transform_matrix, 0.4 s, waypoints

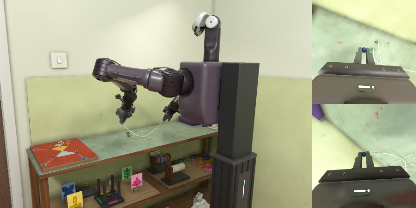R 566 -136 111, 74 -14 -66, -39 71 -59, 11. L 610 169 127, 59 -7 -81, 16 -97 20, 12. Base. Camera -720 862 525, 80 -57 -19, -58 -81 2
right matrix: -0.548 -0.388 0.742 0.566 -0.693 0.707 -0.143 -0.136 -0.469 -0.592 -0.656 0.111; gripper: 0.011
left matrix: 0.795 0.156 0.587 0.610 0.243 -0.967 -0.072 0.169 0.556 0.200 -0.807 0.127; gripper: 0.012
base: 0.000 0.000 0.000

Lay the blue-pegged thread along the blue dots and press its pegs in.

right matrix: 0.018 -0.604 0.796 0.527 -0.997 0.050 0.061 -0.108 -0.076 -0.795 -0.602 0.138; gripper: 0.000
left matrix: 0.788 0.172 0.592 0.616 0.230 -0.973 -0.025 0.212 0.571 0.156 -0.806 0.142; gripper: 0.000
